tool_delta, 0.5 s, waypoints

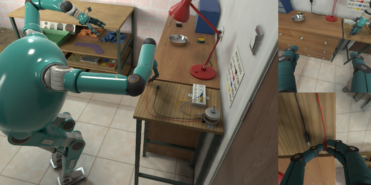R 86 753 1030, 8 99 8, -96 5 27, 7, tips 0 -12 145, 12 13 146, -12 12 146. L -230 580 1315, 83 55 -7, -7 -3 -100, 126, tips 0 75 145, 12 -74 147, -12 -74 147. Base. Camera 797, 2 64 77, 100 -3 0

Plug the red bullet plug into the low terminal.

R499498491504506490493t500518491i500485494m500485493 L500500500 B500500500
